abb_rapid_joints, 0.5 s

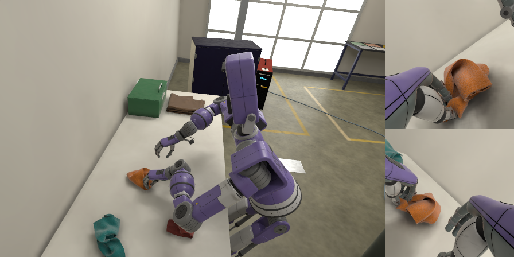R joints 65 75 -63 131 24 -42 57, 463 -206 88, 24 9 -97, 91 33 26, 37, tips 15 21 124, 21 73 125, 4 73 125, -12 73 121. L joints 75 17 -85 105 -6 -87 85, 503 -43 17, 31 0 -95, -95 0 -31, 2, tips 14 -46 124, 20 -65 125, 3 -63 126, -13 -57 122. Torso joints 418. Base. Camera 318 872 991, -1 -84 -54, -99 -5 9
T_ROB_R: MoveAbsJ [65.3,75.4,-62.7,131.3,23.8,-42.3,56.7], vmax, fine, tool0;
T_ROB_R: g_MoveTo 37.1;
T_ROB_R: Set_thumb [15.3,20.7,124.3];
T_ROB_R: Set_index [21.2,72.8,125.1];
T_ROB_R: Set_middle [3.8,72.8,125.1];
T_ROB_R: Set_ring [-12.4,73.0,121.5];
T_ROB_L: MoveAbsJ [74.9,17.4,-84.8,105.1,-5.8,-87.1,85.5], vmax, fine, tool0;
T_ROB_L: g_MoveTo 2.5;
T_ROB_L: Set_thumb [14.0,-46.3,124.1];
T_ROB_L: Set_index [20.5,-65.0,124.5];
T_ROB_L: Set_middle [3.2,-62.6,126.1];
T_ROB_L: Set_ring [-12.6,-57.2,121.8];
Set_torso [418.5];
Set_base [0.0,0.0,0.0];

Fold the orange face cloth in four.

T_ROB_R: g_MoveTo 37.2;
T_ROB_R: Set_thumb [15.1,20.5,124.5];
T_ROB_R: Set_index [21.4,73.4,125.2];
T_ROB_R: Set_middle [4.6,73.2,124.4];
T_ROB_L: MoveAbsJ [76.8,17.8,-82.0,108.5,-2.6,-90.2,82.5], vmax, fine, tool0;
T_ROB_L: g_MoveTo 0.0;
T_ROB_L: Set_thumb [19.8,-80.6,104.5];
T_ROB_L: Set_index [20.1,-46.2,117.7];
T_ROB_L: Set_middle [4.1,-47.1,120.1];
Set_base [-0.1,-0.1,0.0];
